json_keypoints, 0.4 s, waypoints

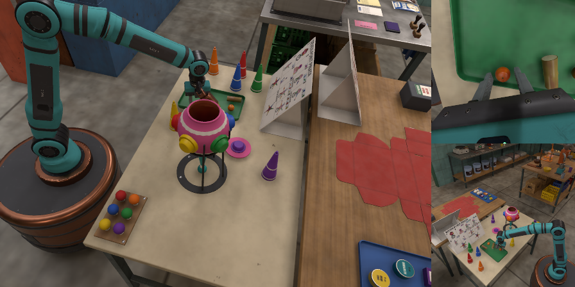R 732 -66 26, 0 0 -100, 98 -18 0, 47. Base. Camera 441 -1004 928, 25 59 -77, 94 -33 6
{"arm": {"points": [732.2, -66.0, 146.0, 698.9, -60.0, 26.1, 764.6, -71.7, 25.9]}, "base": [0.0, 0.0, 0.000]}

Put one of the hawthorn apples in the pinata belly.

{"arm": {"points": [731.7, -66.6, 139.5, 699.0, -60.2, 19.5, 764.7, -71.9, 19.5]}}
